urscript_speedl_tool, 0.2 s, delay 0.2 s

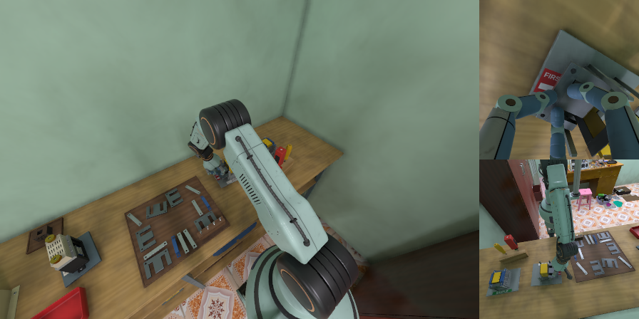R -119 715 568, 24 96 13, 84 -28 47, 20, tips 0 -12 145, 20 9 146, -19 8 147. Base. Camera 768, 0 73 68, 100 0 0

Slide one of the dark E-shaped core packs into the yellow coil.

speedl(in_tool([-0.004, 0.025, 0.007, -0.03, 0.00, -0.07]), a=5)
rq_move(246)
set_thumb([0.000, 0.000, 0.000])
set_index([0.000, 0.000, 0.000])
set_middle([0.000, 0.000, 0.000])
set_base([0.000, 0.000, 0.00])
